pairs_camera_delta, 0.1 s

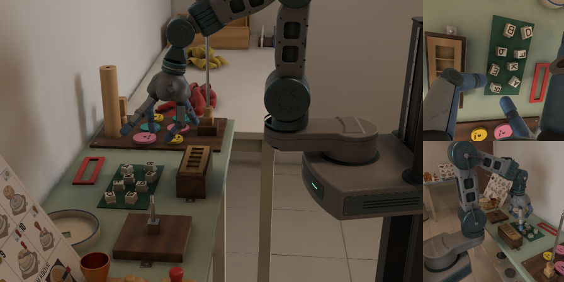R -129 -24 1465, -22 91 34, -72 -39 58, 36, tips 0 -27 157, 124 0 138, 0 28 157, -124 0 138. Camera 1577, -1 -91 -41

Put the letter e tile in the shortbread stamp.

position x=-21 y=+44 z=+22 rotation rx=-1.8 ry=-11.9 rz=-10.4 grip=-11 thumb thumb_x=+0 thumb_y=+3 thumb_z=-1 index index_x=+0 index_y=+0 index_z=+0 middle middle_x=+0 middle_y=-4 middle_z=-2 ring ring_x=+0 ring_y=+0 ring_z=+0
